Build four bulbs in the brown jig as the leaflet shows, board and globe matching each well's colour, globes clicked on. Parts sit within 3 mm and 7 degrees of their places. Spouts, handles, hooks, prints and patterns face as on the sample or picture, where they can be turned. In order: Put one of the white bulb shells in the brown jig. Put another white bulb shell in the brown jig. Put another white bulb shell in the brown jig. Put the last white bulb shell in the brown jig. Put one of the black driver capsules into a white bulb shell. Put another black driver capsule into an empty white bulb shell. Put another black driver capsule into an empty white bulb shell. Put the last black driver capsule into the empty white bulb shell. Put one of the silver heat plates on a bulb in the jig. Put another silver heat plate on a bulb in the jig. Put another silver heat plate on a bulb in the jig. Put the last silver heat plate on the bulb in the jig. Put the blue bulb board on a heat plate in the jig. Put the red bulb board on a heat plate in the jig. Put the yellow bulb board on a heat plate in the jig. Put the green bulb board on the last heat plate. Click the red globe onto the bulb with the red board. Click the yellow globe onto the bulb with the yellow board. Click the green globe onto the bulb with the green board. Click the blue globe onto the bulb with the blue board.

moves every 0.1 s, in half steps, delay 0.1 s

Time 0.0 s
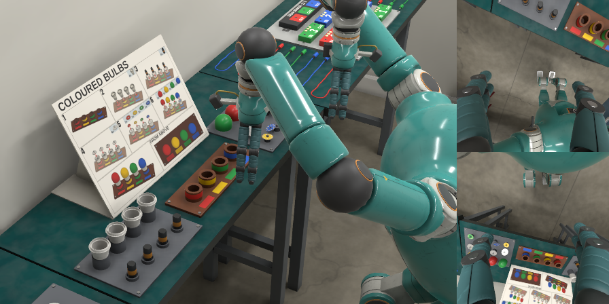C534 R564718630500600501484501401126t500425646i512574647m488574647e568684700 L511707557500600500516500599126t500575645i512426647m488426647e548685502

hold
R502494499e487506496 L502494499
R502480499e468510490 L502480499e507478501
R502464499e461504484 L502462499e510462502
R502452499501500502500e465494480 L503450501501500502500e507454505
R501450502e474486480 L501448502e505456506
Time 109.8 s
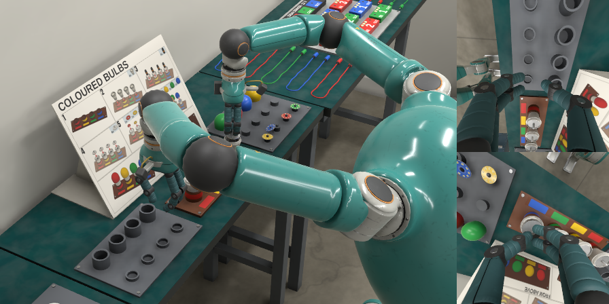C534 R503757654501600497503497400000t500491646i512507648m488505645e567707694 L464751576500600500412500547025t500522646i512479647m488479646e492680507

R498510501
R500508500
R500506500
hold
hold
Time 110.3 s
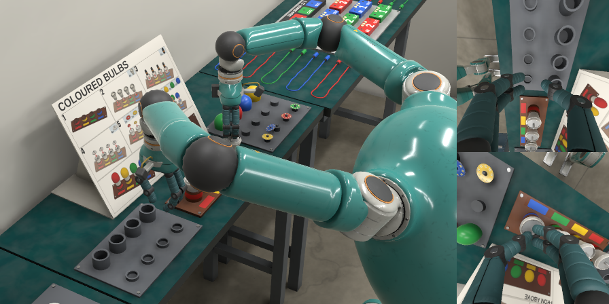C534 R503759654503600494503494400000t500491646i512507648m488505645e566709693 L464751576500600500412500547025t500522646i512479647m488479646e492680507

hold
R500502500t500501499i500497498
Rt500501500i500499500
R500502500t500499500i500502500m500502500
Rt500497500i500503500m500503500
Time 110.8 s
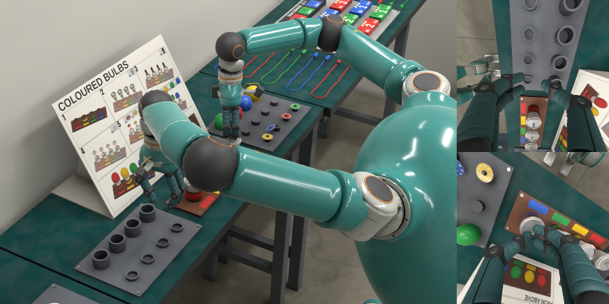C534 R503760654503600494503494400000t500490646i512508648m488505645e566709694 L464751576500600500412500547025t500522646i512479647m488479646e492680507

Rt500496500i500504500m500505500
Rt500492500i500509500m500509501
Rt500494500i500507499m500507501
R500496500i500504499m500505501
R501484502t500498500m500503501
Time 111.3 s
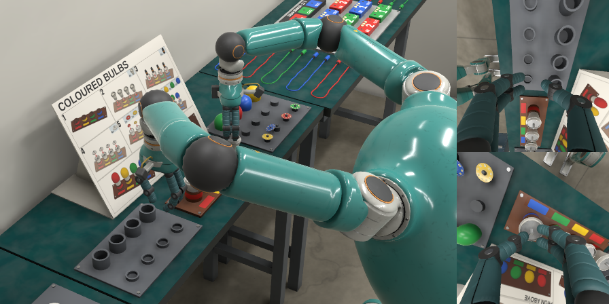C534 R503760654503600494503494400014t500483646i512516647m488514646e566709693 L464751576500600500412500547025t500522646i512479647m488479646e492680507

R499474503
R499474503
R500482500
R500492500
hold
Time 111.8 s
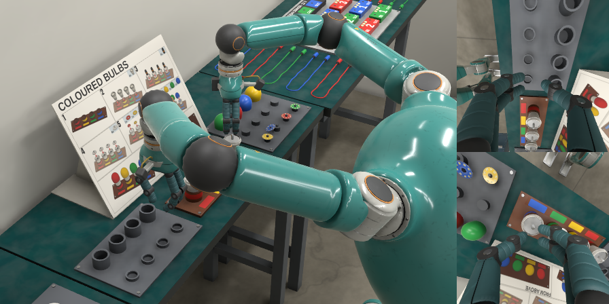C534 R503755654503600494503494400016t500483646i512516647m488516647e566707693 L464751576500600500412500547025t500522646i512479647m488479646e492680507

hold
R500500500t500499500i500501500m500502500
Rt500487504i500513504m500513504
Rt500470505i500533505m500533505
Rt500454502i500547501m500544501
Rt500458497i500545496m500545496
Rt500472495
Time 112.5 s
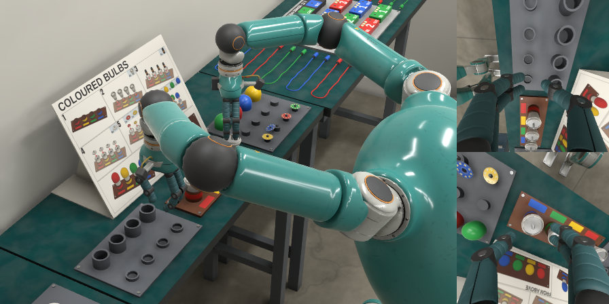C534 R503754654503600494503494400072t500455651i512545652m488544652e566706693 L464751576500600500412500547025t500522646i512479647m488479646e492680507

Rt500485496
hold
hold
hold
R511494512498502501500t500507500i500493500m500493500e513490509
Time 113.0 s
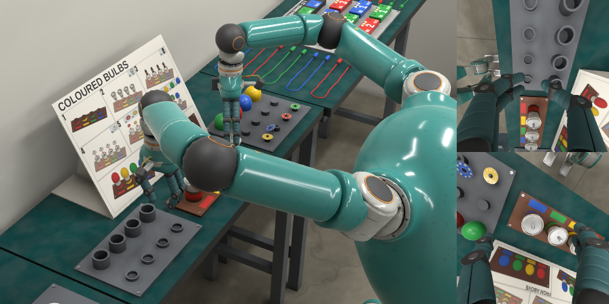C534 R503755654503600494503494400126t500425646i512574647m488573647e566707693 L464751576500600500412500547025t500522646i512479647m488479646e492680507

R524490526498508501500t500512500i500488500m500489500
R539492541495520503500m500489499
R547500548491528505500t500509499i500490499m500490499
R549508551488532504500t500506499i500490499m500489499
R547512548488534504500t500506500i500489500m500488500
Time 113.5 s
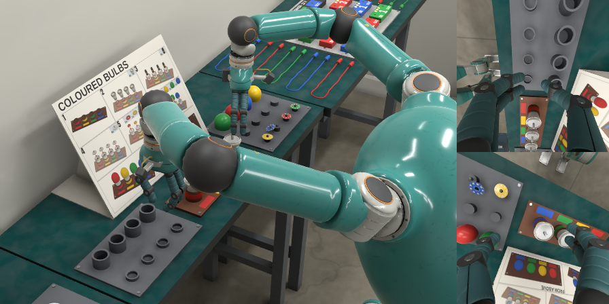C534 R511754664499599489488489401102t500439646i512559647m488559647e581706702 L464751576500600500412500547025t500522646i512479647m488479646e492680507

R546516546490534503500t500506500i500488500m500487500
R546520546491534505500t500507500i500488497m500487495e579496523
R544530547491532505500t500508500i500490495m500495500
R541536542490528503500t500508500m500495496
R527536527494516501500t500509497
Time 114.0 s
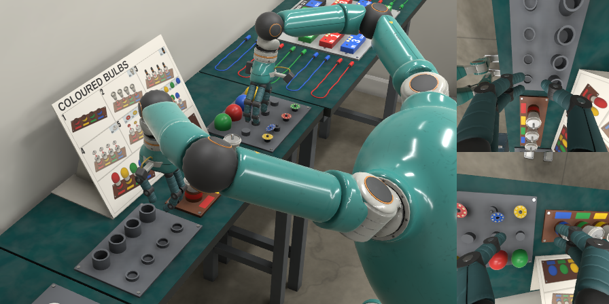C534 R522758675491598482461480410077t500448646i512542644m488542644e598706708 L464751576500600500412500547025t500522646i512479647m488479646e492680507

R511528512498506501500t500507496m500498499
R503518505t500500501i500497499m500498499
R501508502t500501498i500500499m500500499
Rt500504499i500499500m500499500
Rt500506497i500499500m500499500
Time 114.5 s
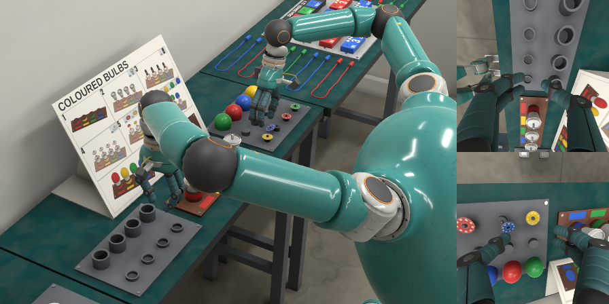C534 R526765679489597480454477414067t500455644i512539641m488539642e604708709 L464751576500600500412500547025t500522646i512479647m488479646e492680507

Rt500502497i500501500m500501499
Rt500500498m500501499
hold
hold
R500514500
R500528500
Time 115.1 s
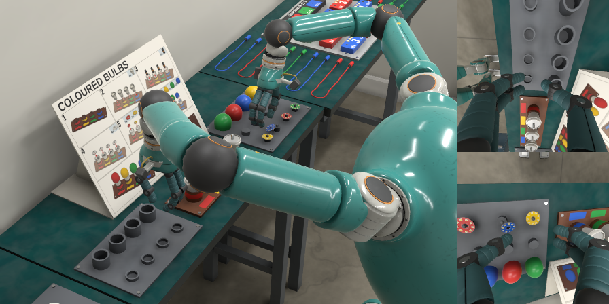C534 R526765679489597480454477414063t500459640i512540641m488540641e604708709 L464751576500600500412500547025t500522646i512479647m488479646e492680507

R502532499
R501526497
R500520500
R498514501
R496508502
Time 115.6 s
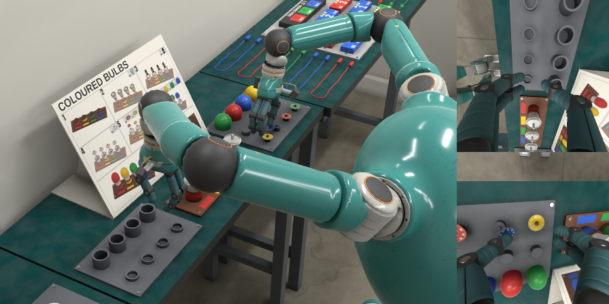C534 R526772679489597480454478414063t500459640i512540641m488540641e604710709 L464751576500600500412500547025t500522646i512479647m488479646e492680507

R495506503
R493504504t500499500
R494506505
R496508505
R498510505
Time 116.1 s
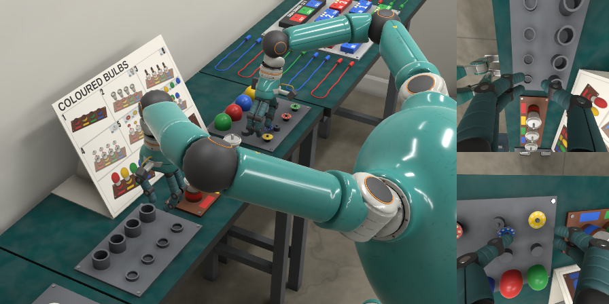C534 R524773680489597480454478414063t500459640i512540641m488540641e603711709 L464751576500600500412500547025t500522646i512479647m488479646e492680507

R499504507
R501504511
R503504514
R502502517t500498501
R501502515
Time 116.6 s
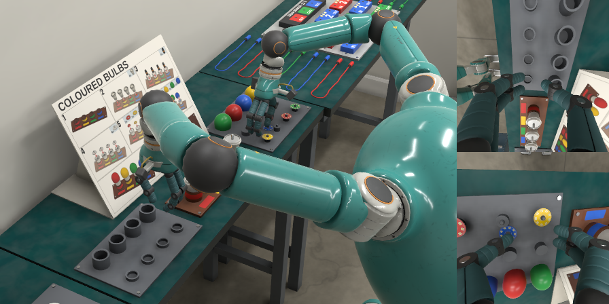C534 R524774682489597480454478414062t500460640i512540641m488540641e603712709 L464751576500600500412500547025t500522646i512479647m488479646e492680507

R502502513t500497501
hold
Rt500497501
R501504502t500497501
hold
Rt500496501
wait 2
R496504502t500495501
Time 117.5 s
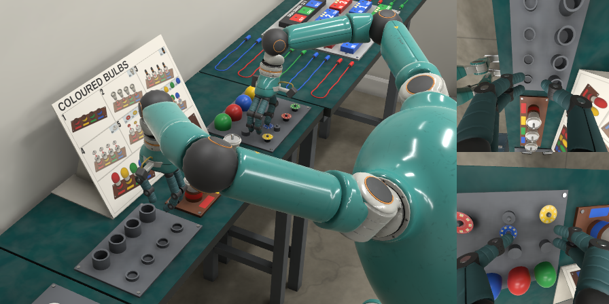C534 R524774684489598481454478414063t500460640i512540641m488540641e604711709 L464751576500600500412500547025t500522646i512479647m488479646e492680507

R495502503
R495502503
R495504503
hold
hold
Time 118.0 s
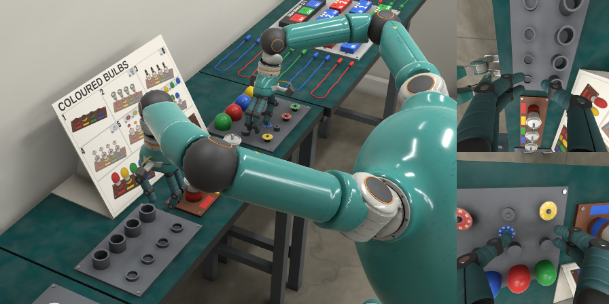C534 R523774685489598481454478414065t500458641i512540641m488540641e603712709 L464751576500600500412500547025t500522646i512479647m488479646e492680507

hold
R500496500t500505495i500492489m500492489
R501490502500500500500t500512490i500491492m500491492
R508484512507500496500t500510496i500499501m500499501
R517486520514500493500t500502499i500502503m500502503
R522496525521500489500t500497500i500497496m500497496e495482496
R520508526524500485500t500498496i500497493m500497493e492486497
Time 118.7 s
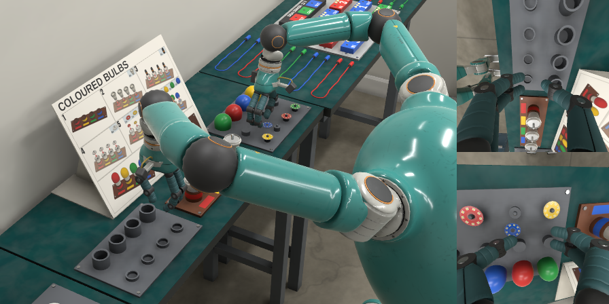C534 R525771687492599486454484413051t500467635i512535638m488535638e603710709 L464751576500600500412500547025t500522646i512479647m488479646e492680507

R514514520519500488500t500502495i500497495m500498495e490496498
R510516511510500493500t500504496i500498498m500498498e494508501
R505510506505500497500e500504500
hold
Rt500498502
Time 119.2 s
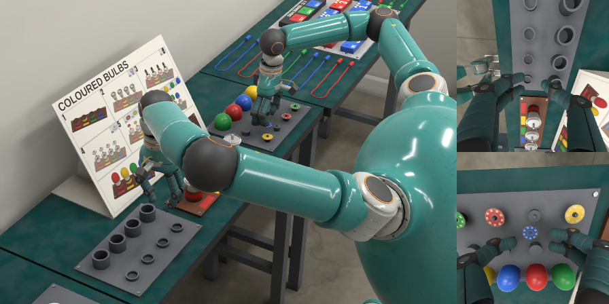C534 R529774692500600500453500412044t500469629i512530631m488530631e601709709 L464751576500600500412500547025t500522646i512479647m488479646e492680507

Rt500501500
hold
hold
R500512504t500506500i500495500m500495500
R502524508
R503526505i500495500m500495500
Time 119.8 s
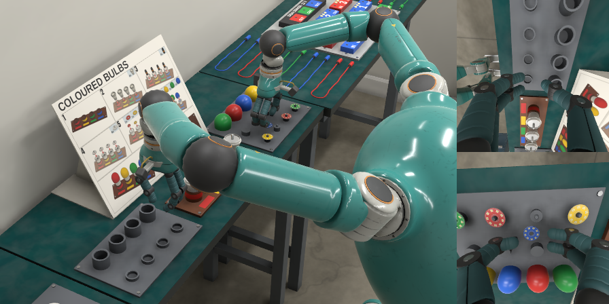C534 R529776693500600500453500412038t500472630i512527631m488527631e601709709 L464751576500600500412500547025t500522646i512479647m488479646e492680507

R500520500t500503500i500495500m500495500
R499512498i500495500m500495500
R500504500t500502500i500495500m500495500
Rt500503500i500495500m500495500
Rt500503500i500495500m500495500
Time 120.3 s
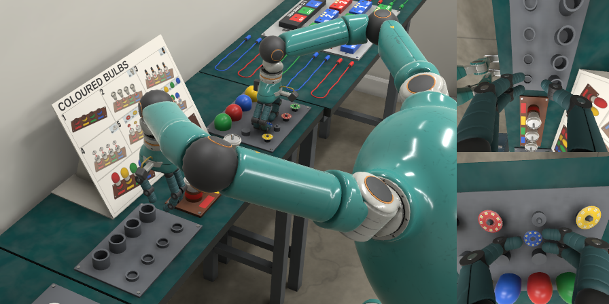C534 R529779693500600500453500412027t500476630i512520631m488520631e601711709 L464751576500600500412500547025t500522646i512479647m488479646e492680507

Rt500504500i500495500m500495500
Rt500504500i500495500m500495500
Rt500499500i500499500m500498500
Rt500501498i500499499m500499499
Rt500503497i500498498m500498498
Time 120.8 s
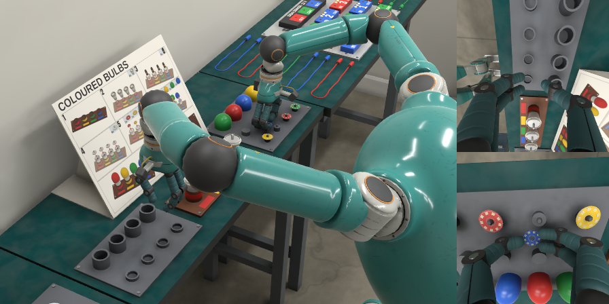C534 R529779693500600500453500412020t500478630i512516631m488516631e601711709 L464751576500600500412500547025t500522646i512479647m488479646e492680507

hold
Rt500505499i500496499m500497499
hold
hold
R500494500t500503499i500497499
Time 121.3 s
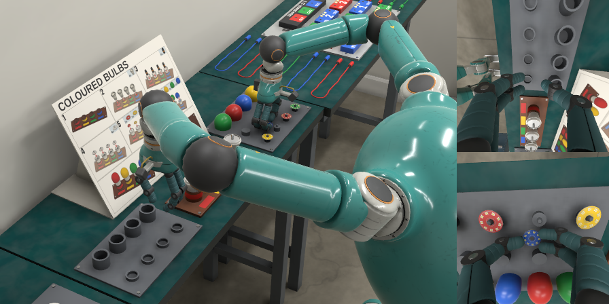C534 R529779693500600500453500412020t500479630i512516631m488516631e601711709 L464751576500600500412500547025t500522646i512479647m488479646e492680507

R500488500t500503498
R500482500
R500482500
R500488500
hold
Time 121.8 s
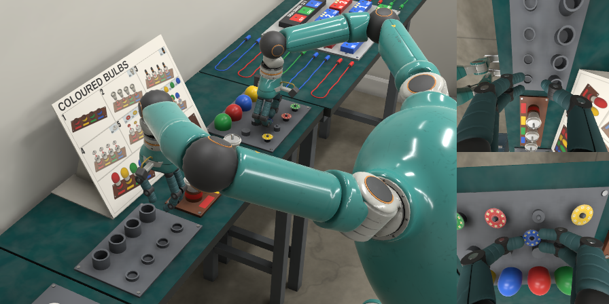C534 R529776693500600500453500412020t500479630i512516631m488516631e602710709 L464751576500600500412500547025t500522646i512479647m488479646e492680507

hold
R500500500
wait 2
R493486490500494500500
R487474480500486500500
R483470471500476500500
R478472466500468500500
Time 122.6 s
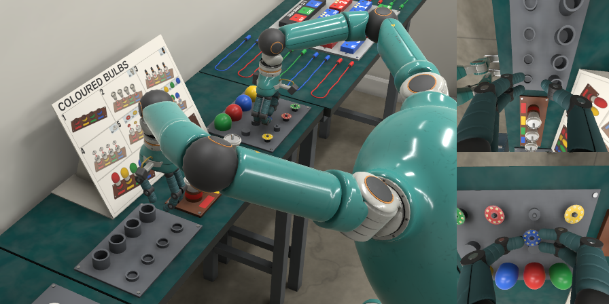C534 R527772691500600500459500409020t500479630i512516631m488516631e599709708 L464751576500600500412500547025t500522646i512479647m488479646e492680507

R478476466500464500500
R479480468500464500500
R480482470500464500500
R480482470498464501500
R483484471498464501500e474492493
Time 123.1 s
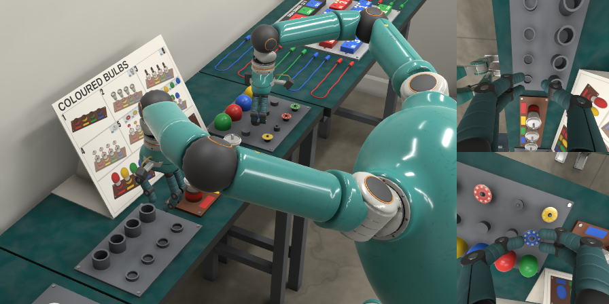C534 R522766682500600500489500401020t500479630i512516631m488516631e593709707 L464751576500600500412500547025t500522646i512479647m488479646e492680507

R483488471500464500500
R482486473500466500500
R482486473500466500500
R482486473500464500500
R481488472500464500500
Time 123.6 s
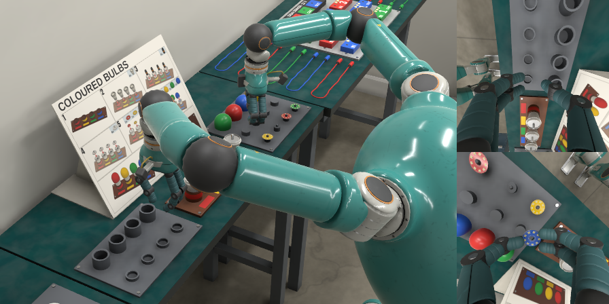C534 R518762675500600499521499402020t500479630i512516631m488516631e586708705 L464751576500600500412500547025t500522646i512479647m488479646e492680507

R483488471500464500500
R483488471500464500500
R480488470499464503500
R479488468499464503500
R478488466500464500500e466492481
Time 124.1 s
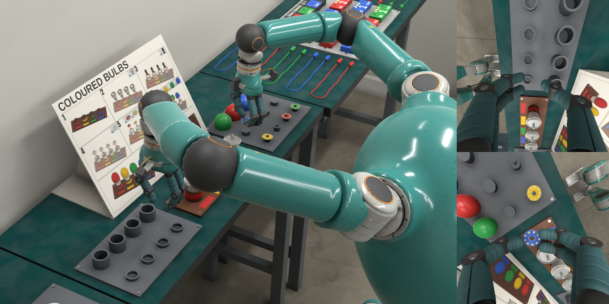C534 R513759667500600499553499415020t500479630i512516631m488516631e579708701 L464751576500600500412500547025t500522646i512479647m488479646e492680507

R476490463500464500500
R474494457500466500500
R473498455500470500500
R477506469500482500500
R489514483
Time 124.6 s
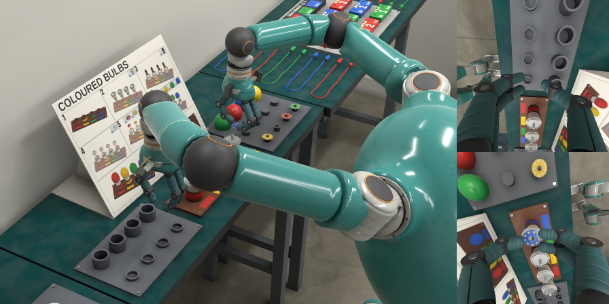C534 R506757656501600498577498437020t500479630i512516631m488516631e569708695 L464751576500600499412500547025t500522646i512479647m488479646e492679507

R496514493
hold
hold
hold
hold
R498504501500512500500
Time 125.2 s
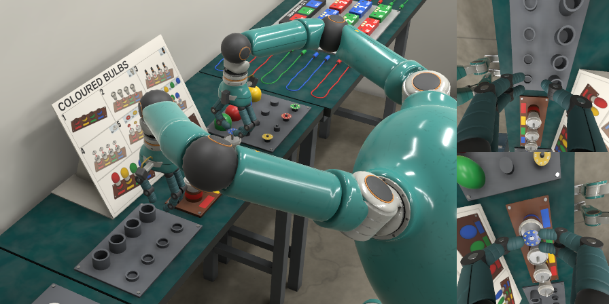C534 R505759653501600498579498439020t500479630i512516631m488516631e567709694 L464751576500600500412500547025t500522646i512479647m488479646e492679507

R497508499502524499500
R497510499504526498500
R498512501504522498500
R498514501502514499500
R500514500
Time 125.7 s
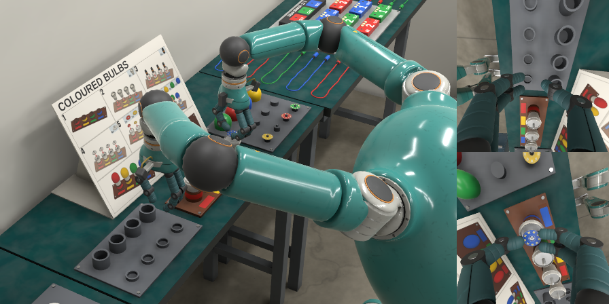C534 R504761654502600500567499426020t500479630i512516631m488516631e566710694 L464751576500600500412500547025t500522646i512479647m488479646e492679507

R500508500
hold
hold
R500504500t500502499i500499499m500498499
Rt500501500i500499500m500499500
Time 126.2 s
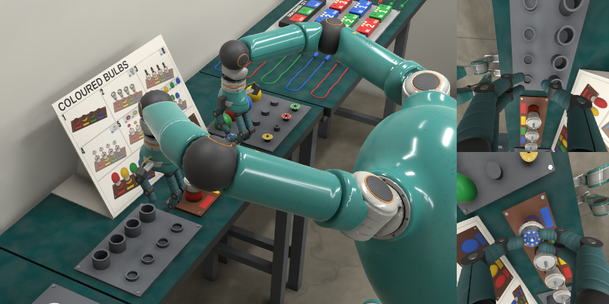C534 R504763654502600500566499424020t500479630i512516631m488516631e566711694 L464751576500600500412500547025t500522646i512479647m488479646e492679507

R502504499t500498500i500502500m500502500
Rt500497500i500503500m500503500
Rt500495500i500506500m500506500
Rt500490501i500512500m500512500
Rt500493500
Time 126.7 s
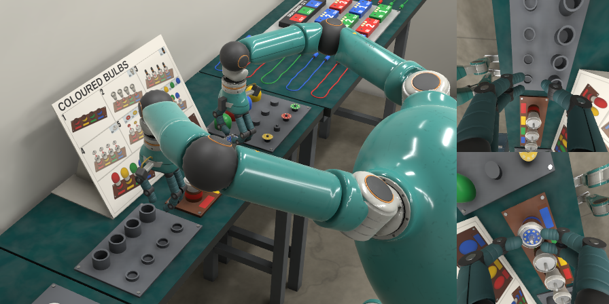C534 R504764653502600500566499425028t500475630i512520631m488520631e566711694 L464751576500600500412500547025t500522646i512479647m488479646e492679507

hold
R498496501t500500499
R500482500e502482499
R501464502
R505444506
